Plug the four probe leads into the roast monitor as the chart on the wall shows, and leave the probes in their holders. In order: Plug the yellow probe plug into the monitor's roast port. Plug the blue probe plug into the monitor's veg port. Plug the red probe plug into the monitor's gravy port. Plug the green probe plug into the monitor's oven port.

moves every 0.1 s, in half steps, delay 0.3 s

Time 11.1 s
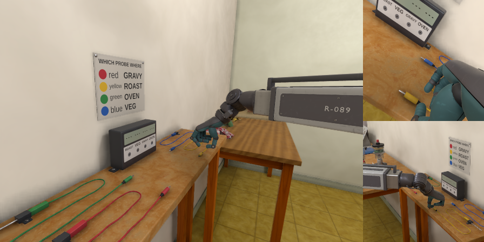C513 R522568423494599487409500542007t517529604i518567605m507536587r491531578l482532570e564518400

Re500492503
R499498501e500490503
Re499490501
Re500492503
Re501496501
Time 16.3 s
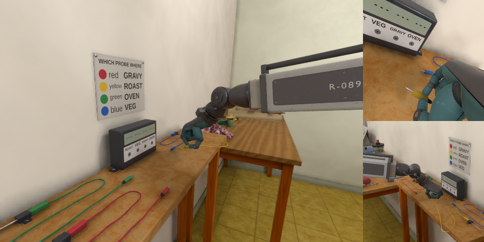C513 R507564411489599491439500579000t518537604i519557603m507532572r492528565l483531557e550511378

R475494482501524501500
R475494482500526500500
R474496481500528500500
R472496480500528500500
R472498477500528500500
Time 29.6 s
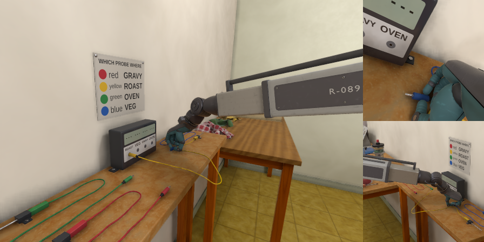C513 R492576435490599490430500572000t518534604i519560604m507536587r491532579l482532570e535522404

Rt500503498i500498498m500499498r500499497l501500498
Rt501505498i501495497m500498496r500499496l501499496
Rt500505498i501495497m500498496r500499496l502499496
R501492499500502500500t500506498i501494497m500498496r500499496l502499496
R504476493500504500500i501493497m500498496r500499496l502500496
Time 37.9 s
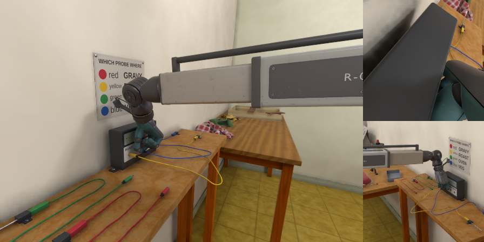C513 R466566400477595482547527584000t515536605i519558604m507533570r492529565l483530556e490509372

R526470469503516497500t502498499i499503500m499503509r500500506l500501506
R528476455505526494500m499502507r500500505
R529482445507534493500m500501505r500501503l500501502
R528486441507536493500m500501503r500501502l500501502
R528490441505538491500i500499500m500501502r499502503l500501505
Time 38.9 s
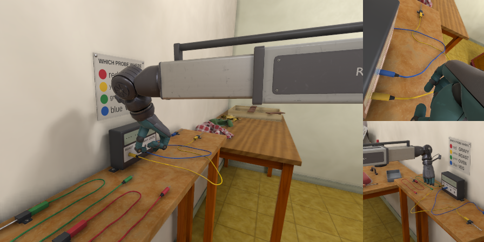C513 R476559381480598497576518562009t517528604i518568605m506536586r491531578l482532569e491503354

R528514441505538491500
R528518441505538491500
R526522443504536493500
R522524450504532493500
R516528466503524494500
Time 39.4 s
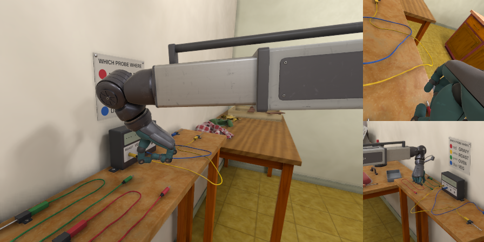C513 R483560366487599508594509534009t517528604i518567605m506536587r491531579l482532570e489507342

R509532481500514497500
R504522493499506499500
hold
hold
R500500503
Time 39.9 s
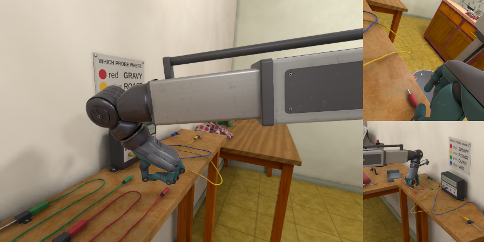C513 R489567354495599514599504511009t517528604i518567605m506536587r491531579l482532570e488513335

hold
hold
R500500503
R499500504
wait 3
R504514504500502500500
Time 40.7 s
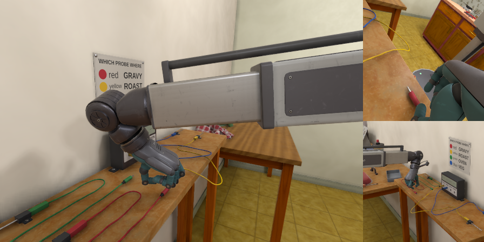C513 R488568354495599514599503510009t517528604i518567605m506536587r491531579l482532570e488514336

R507528507
R506532508
R503528506
R502524504
R500520503
R500512503
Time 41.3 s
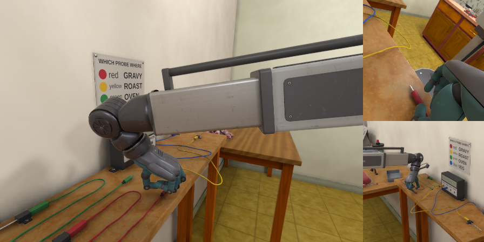C513 R489573355495599514600503509009t517528604i518567605m506536587r491531579l482532570e489518336

hold
hold
hold
R499504501
Ri499501501
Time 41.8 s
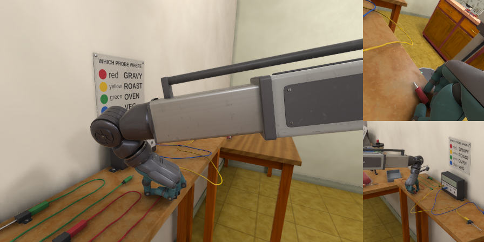C513 R490577355496599514600503509009t517528604i518567604m506536587r491531579l482532570e489522337

R499506501
hold
Ri499502502
hold
Rt500501501i500500502
Rt500505501i500497501
Rt500505500
Ri500496500
Rt500503500i500496500
Ri500496500
Rt500502500i500496500
Rt500503501i501496500
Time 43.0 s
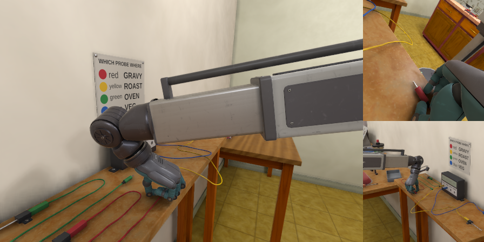C513 R490577355496599514600503509002t517532604i518563604m507536587r491531579l482532570e489522336

Rt500499500i500499500
Rt500502499i500498499m500499498r500499497l501500499
Rt501504498i501496498m500498496r501499496l502499496
R500502503t501505498i501496498m500498496
R500500503t501506498i501494497m500498496r500499496l502499496
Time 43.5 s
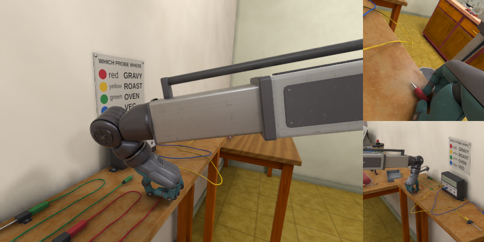C513 R490577355495599514600503509000t518534603i519559604m506536587r491531579l482532570e489522336

R500484506m500498496r500499496l501499496
R500468511499496501500m500498496r500499496l501499496
R498462526497486503500t500506498i501494497m500499496r500499496l501499496
R496466540496478504500m500499496r500499496l501500497
R495470553497470506500m500499496r500499496
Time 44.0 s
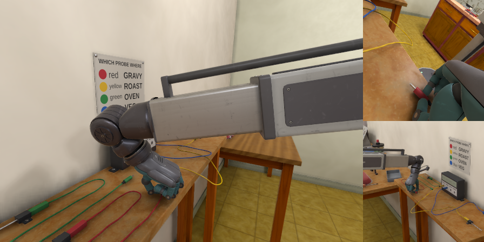C513 R489575355495599514600503509000t518536603i519558603m507533581r492530573l483530564e489521337

R493470557496466507500m500499496r500499496l500501498
R494474560496464507500t502505497m500499496r500499496
R494476560496464507500
R495480561496464507500m500500497r500500497l500501498
R495484561496464507500
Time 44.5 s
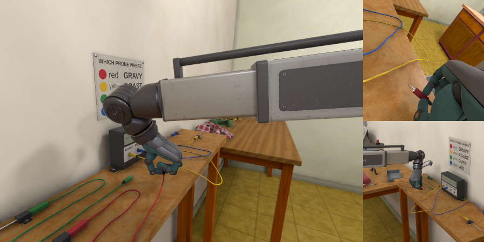C513 R488567366488599508594509532000t517537604i519558603m507532575r492528568l484530559e493512342

R494490562496466507500
R492494561496466507500m500501498r500501497
R492500561495464509500
R495504561495464509500
R495508561496464507500
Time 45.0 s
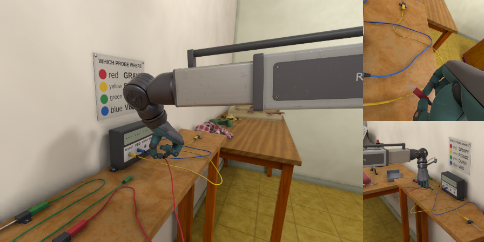C513 R486562381481598499579516559000t517537604i519558603m507532571r492528565l483531557e499507352

R494512560496464507500
R493512557496466507500
R495512553496470507500
R496508543497476506500
R497506530496484504500
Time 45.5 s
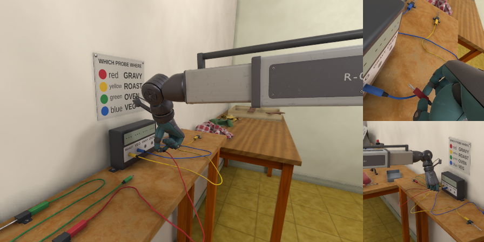C513 R484564396477596487555524580000t517537604i519558603m507533570r492529564l483531556e505507365

R498502517499492501500
hold
hold
hold
hold
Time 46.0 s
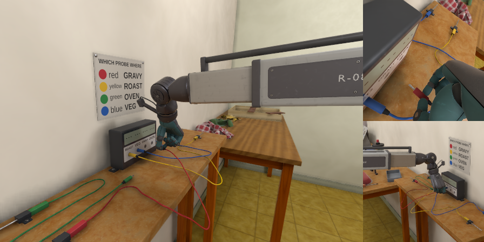C513 R483565404476595481540527587000t517537604i519558603m507533570r492529564l483531556e508508374

R493504504500492503500
R485506510502482507500
R478506515503476508500
R475506515503476508500
R472506515503482506500
R472504515500490503500
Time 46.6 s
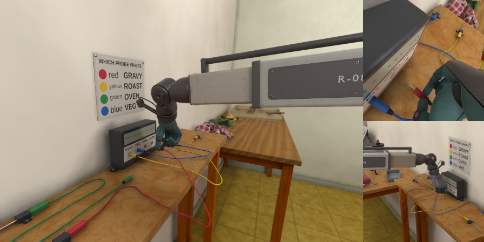C513 R481566405475595480533527591000t517537604i519558603m507533570r492529564l483531556e509509375

R478500512
R485500510
R493500504501500501500
R497500503
Rt502506496i501494498
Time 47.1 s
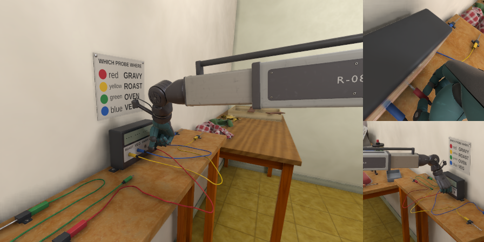C513 R474567408474594479521527594000t517537604i519558603m507533570r492529564l483531556e506510378

R500500503
R500500503500502500500t502508495i501493496m500500501l501500502
R499500504500510500500t503513491i503487491m500500502r499501500
R496500504500518500500t503516489i504484488r499500499
R493500504500522500500t503518488i504483488m500500501
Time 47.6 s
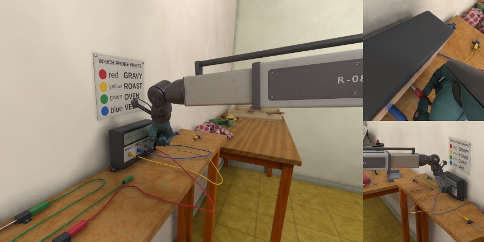C513 R474567408474594479521527594000t517537603i519558604m507533570r492529564l483531556e505510378

R492500503500524500500t504518488m500500499r500500498
R490500505500524500500t505519487l500499500
R486500506500522500500i504484489
R486502506499516499500
R488500507
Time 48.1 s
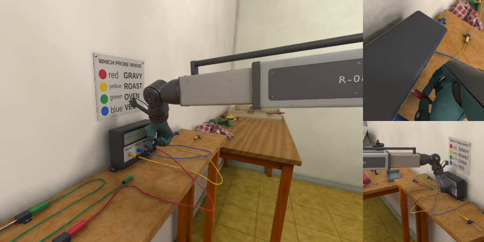C513 R473567409471594484537526589000t516538603i519556603m507532571r492529565l483531557e502510378

R486500509
R482502511
R482502511t506518487i504483487l501501500
R480502509
hold
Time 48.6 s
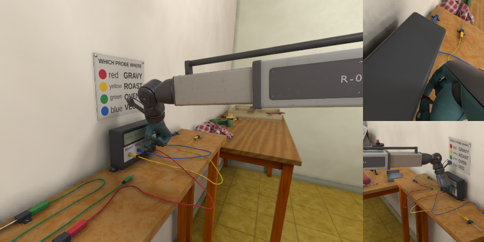C513 R471567409470594487545527585000t514538603i519556603m507532570r492529564l483530557e498510378

hold
R488502507
hold
R489502506
R497504503
R504504498
R506502500
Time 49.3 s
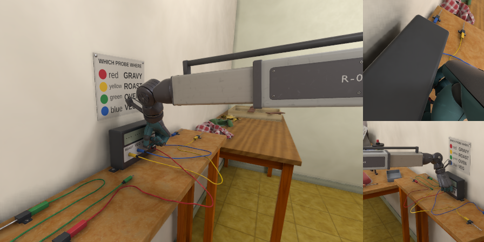C513 R470566410469594487545527585000t513539603i519556603m507532570r492529564l483531556e497510379

R503502500
hold
hold
R496502504
R492502506
hold
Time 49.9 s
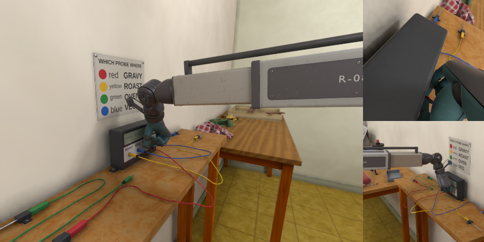C513 R471567410469594487545527585000t515538604i520556603m507532570r492529564l483531556e498510378

R493502504
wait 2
R497502503t503510494i502491494
R499502501t501500500i501500500r500500499
Rt500499500i500501500r500500499
Rt500499500r499500500
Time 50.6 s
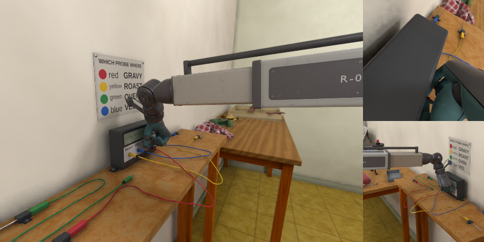C513 R470567410470594487545527585000t515538604i519556603m507532570r492529564l483531556e498510378

Rt500499500i499500500r499500500
Rt501498500r499500500
Rt500494500i499504501m500500501r500500501l500500501
R501500501t502490501i499510502m500500503r500500503l500499505
R507486496500502500500t502490501i498512502m500502510r500499507l500500509
R514472485500506500500t503496500i499507501m500501507r500501509l500501510
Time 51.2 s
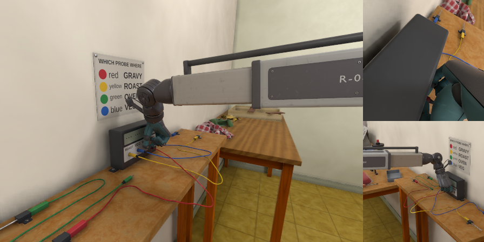C513 R470567410470594487545527585000t514536604i519558603m507532570r492529564l483531556e498510378

R514468467501516496500i500501500m499503509
R511474450503524494500m499503508r499502505
R506482440503532491500m500501503l500501502
R505486436504536490500m500501503r500501503l500501502
R501490435504536490500m500501502r500501502l500501502
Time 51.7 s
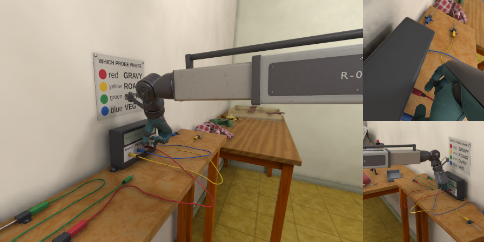C513 R472562405470595489552525582010t517527604i518569605m506534581r492530574l482531567e499506374

R496492436504536490500
R490496441501538490500m500501502l500500502
R483500443501538490500
R475506444501536490500m500500501
R470510447504536490500
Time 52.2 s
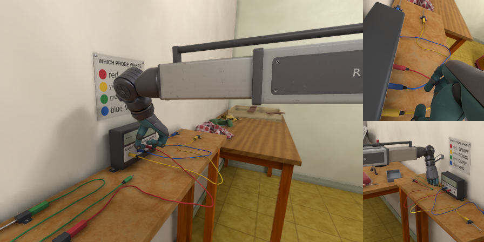C513 R473559388476597501576518562010t517527604i518568605m506536585r491532578l482533569e491504359

R464514450504536490500
R463516455503536491500
R463520457501536490500
R468524461500532492500
R476530472500522494500
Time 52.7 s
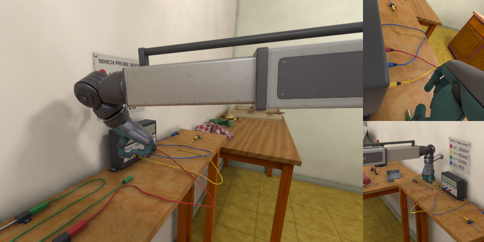C513 R466561374487599511593509534010t517527604i518568605m506536587r491532578l482532570e474507350

R487530488500512497500
R496520496
R500508500
hold
hold
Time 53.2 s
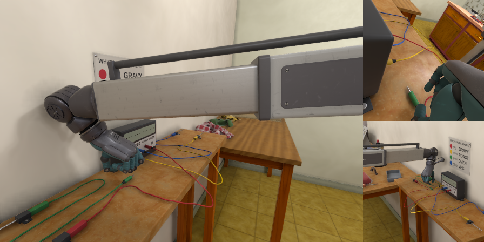C513 R460568367495599514599503514010t517527604i518568605m506536587r491532578l482532570e460514346

R504512507
R507526510
R507532510
R504528507
R503524506
R502520504
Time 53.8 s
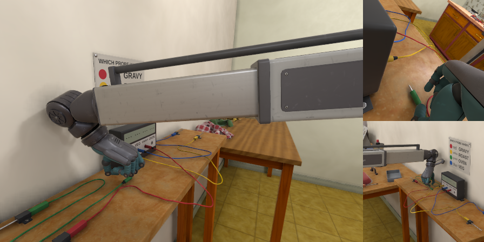C513 R461571368495599513599503514010t517527604i518568605m506536587r491532578l482532570e461517347

hold
hold
R499502501
Ri499500501
Rt500502500i499499501
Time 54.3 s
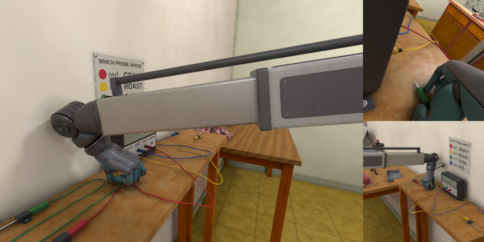C513 R461576368495599513599503514010t517527604i518568605m506536587r491532578l482532570e461522348

Rt500505500i500496500
hold
Ri501496500
Rt500502500i500496500
Ri500496500
Rt500502500i500496500
Rt500503500i501496499
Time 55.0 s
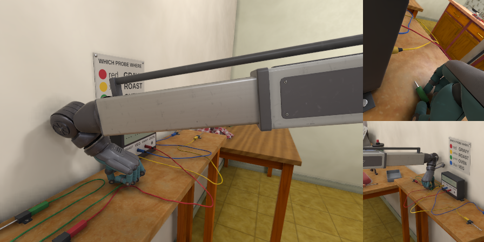C513 R461577368495599513599503514003t517532604i518563604m506536586r491532578l482532570e461522348

Rt500500499i500499500
Rt500501498i500498498m500499499r500499498l501500499
Rt501504497i501496497m500498496r500499496l501499496
Rt501506497i501495497l502499496
R503496503t501504498m500498496r500499496l502499496
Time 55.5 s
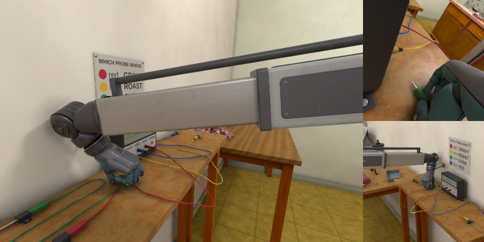C513 R461577368495599513599503514000t517533604i519560604m506536586r491532578l482532570e461522348

R507482504500498500500t501505499i501494498m500498496r500499496l502500496
R514466508499494501500m500498496r500499496l501499496
R523460522497484503500t500505499m500499496r500499496l501499496
R531464540496476504500t501506498i501493497m500499496r500499496l500499496
R536468553496468507500i501493496m500499496r500499496
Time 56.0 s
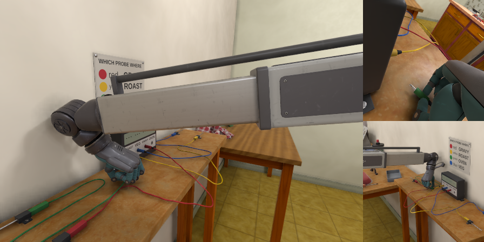C513 R462575369494599513599503516000t518536603i519558603m507533581r492530573l484531564e462521348

R539468558495464509500t501506497m500499496r500499496l500500498
R540472562493462507500m500499496r500500496l500501498
R539478564493462507500r500500496
R538484565496462507500m500500497r500500496
R538488565496462507500
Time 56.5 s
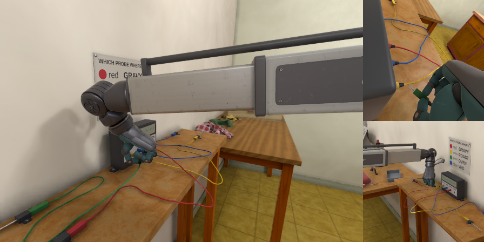C513 R470565380486599507591510540000t517537604i519557604m507532575r492529568l483530558e475512353

R535494565495462509500
R532500565495462509500m500501498r500500498
R532506565495464509500
R532512565493464507500
R528514564495464506500
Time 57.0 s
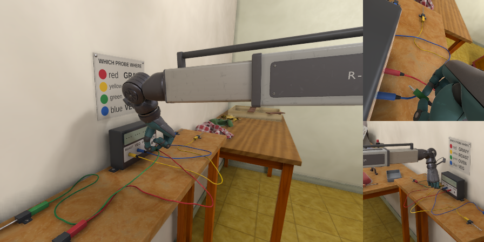C513 R479562396479598495571519567000t517537604i519557604m507532571r492529565l483531557e493506365

R525512559496466507500
R521508547497474506500
R517506535497482506500
R508504518
hold
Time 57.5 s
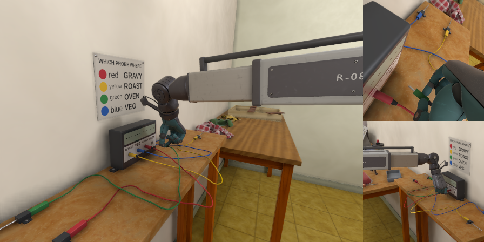C513 R486565411476596483546526585000t517537604i519557604m507532570r492528564l483531557e508507379

hold
hold
hold
R493500507501494501500
R483502512502486504500
R472504515502480504500t502506496i501494497
